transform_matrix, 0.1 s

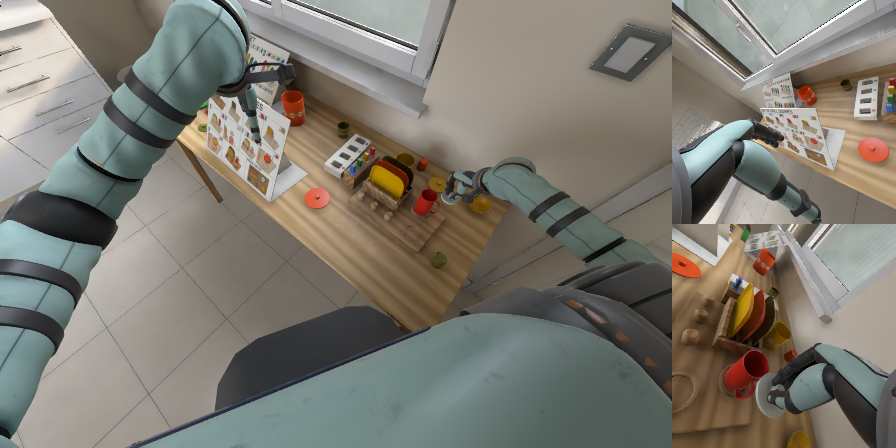R 387 -501 163, 1 0 -100, 99 -13 1, 7, tips 13 29 105, 18 48 105, 4 51 106. L 521 -13 427, 0 0 -100, -100 0 0, 81, tips 13 10 103, 18 -89 104, 3 -89 105. Base. Camera 84 -26 728, 48 -18 -86, -33 -94 2
right matrix: 0.132 0.991 0.010 0.387 0.991 -0.132 -0.003 -0.501 -0.001 0.010 -1.000 0.163; gripper: 0.007; thumb: 0.013 0.029 0.105; index: 0.018 0.048 0.105; middle: 0.004 0.051 0.106
left matrix: -0.001 -1.000 -0.002 0.521 -1.000 0.001 0.002 -0.013 -0.002 0.002 -1.000 0.427; gripper: 0.081; thumb: 0.013 0.010 0.103; index: 0.018 -0.089 0.104; middle: 0.003 -0.089 0.105
base: 0.000 0.000 0.000

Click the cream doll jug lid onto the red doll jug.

right matrix: 0.244 0.970 0.008 0.420 0.970 -0.244 -0.003 -0.478 -0.001 0.009 -1.000 0.168; gripper: 0.000; thumb: 0.014 0.041 0.101; index: 0.017 0.041 0.103; middle: 0.004 0.045 0.104
left matrix: -0.001 -1.000 -0.001 0.522 -1.000 0.001 0.002 -0.013 -0.002 0.001 -1.000 0.426
